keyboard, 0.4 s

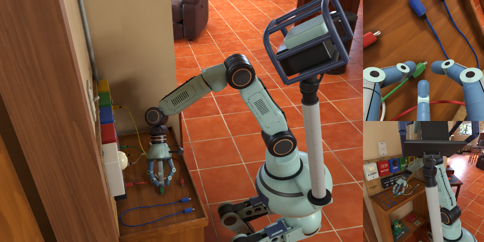R -121 925 982, 4 82 -57, -83 -29 -48, 25, tips 0 -20 147, 18 10 147, -18 10 146. Base. Camera 966, -3 55 83, 100 5 0

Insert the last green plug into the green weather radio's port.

> f3 x1
